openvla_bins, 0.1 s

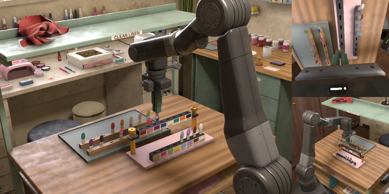R 39 41 1309, 2 92 40, 59 31 -75, 5. Base. Camera 706, -3 -92 -39

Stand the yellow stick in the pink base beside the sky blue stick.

139 137 120 128 129 129 1 128 128 128
